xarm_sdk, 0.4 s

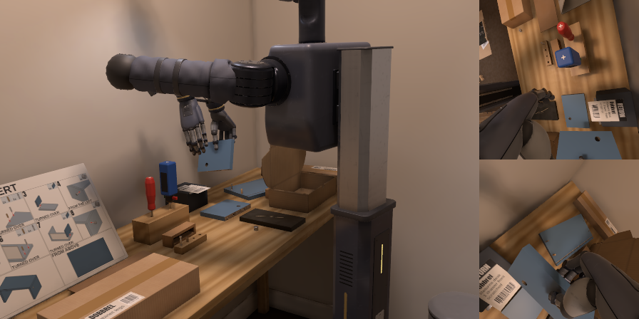R 522 -74 222, -22 35 -91, 22 -89 -40, 10, tips 17 35 123, 23 61 125, 5 58 125, -12 55 121, -28 58 109. L 493 55 287, 28 -62 -73, 58 -50 65, 96, tips 14 27 114, 21 -121 114, 4 -122 116, -12 -122 112, -29 -118 92. Base. Camera -713 1053 569, 69 -69 -23, -71 -70 -4
right.set_servo_cartesian([522.5, -74.4, 221.9, -156.6, 6.6, 16.9])
right.set_gripper_position(85)
right.move_thumb(17.1, 35.2, 123.4)
right.move_index(23.3, 61.3, 125.1)
right.move_middle(4.7, 58.2, 125.1)
right.move_ring(-11.9, 55.0, 121.4)
right.move_little(-28.1, 57.6, 108.9)
left.set_servo_cartesian([493.1, 55.3, 287.4, 138.5, 12.5, 38.4])
left.set_gripper_position(850)
left.move_thumb(13.7, 26.7, 114.1)
left.move_index(21.1, -120.9, 114.4)
left.move_middle(4.2, -121.8, 115.7)
left.move_ring(-12.2, -121.5, 112.1)
left.move_little(-28.6, -117.9, 91.5)
base.move(0.0, 0.0, 0.0)

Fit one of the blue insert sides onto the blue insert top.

right.set_servo_cartesian([540.9, -168.0, 180.7, -175.6, 2.3, 6.8])
right.set_gripper_position(0)
right.move_thumb(17.2, 70.3, 105.4)
right.move_index(20.3, 40.6, 116.0)
right.move_middle(5.0, 45.8, 119.1)
right.move_ring(-11.4, 49.6, 119.1)
right.move_little(-28.0, 57.6, 108.9)
left.set_servo_cartesian([483.9, 48.9, 282.0, 143.8, 11.0, 60.6])
left.move_thumb(15.3, 27.6, 114.0)
left.move_middle(4.3, -121.8, 115.0)
left.move_ring(-12.1, -122.3, 112.0)
left.move_little(-28.5, -118.1, 91.6)
